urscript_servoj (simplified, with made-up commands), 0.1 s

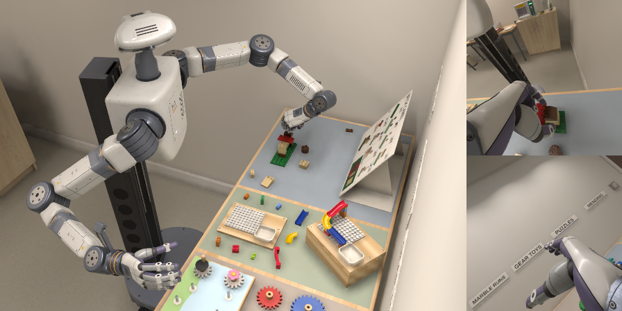R joints -61 17 65 123 6 25 130, 254 -555 328, 93 35 9, 30 -87 39, 96, tips 15 -12 123, 21 106 124, 4 106 125, -13 107 122, -28 104 102. L joints 90 31 -113 69 111 -109 -131, 510 292 115, -5 34 -94, 99 11 -1, 27, tips 15 -18 124, 15 -76 125, 6 -44 74, -10 -40 66, -21 -39 60. Torso joints 673. Base. Camera 529 -1186 1206, -14 75 -64, 99 15 -4
right: servoj([-1.0676, 0.2886, 1.1422, 2.1460, 0.1120, 0.4359, 2.2741])
right: rq_move(0)
right: set_thumb([0.015, -0.012, 0.123])
right: set_index([0.021, 0.106, 0.124])
right: set_middle([0.004, 0.106, 0.125])
right: set_ring([-0.013, 0.107, 0.122])
right: set_little([-0.028, 0.104, 0.102])
left: servoj([1.5713, 0.5410, -1.9683, 1.2013, 1.9442, -1.8981, -2.2885])
left: rq_move(184)
left: set_thumb([0.015, -0.018, 0.124])
left: set_index([0.015, -0.076, 0.125])
left: set_middle([0.006, -0.044, 0.074])
left: set_ring([-0.010, -0.040, 0.066])
left: set_little([-0.021, -0.039, 0.060])
set_torso([0.673])
set_base([0.000, 0.000, 0.0000])

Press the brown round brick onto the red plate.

right: servoj([-1.0570, 0.2834, 1.1250, 2.1345, 0.1040, 0.4485, 2.2638])
left: servoj([1.5481, 0.5276, -1.9626, 1.0958, 2.0224, -1.8821, -2.2094])
left: rq_move(183)
set_torso([0.680])
set_base([0.000, 0.000, 0.0003])
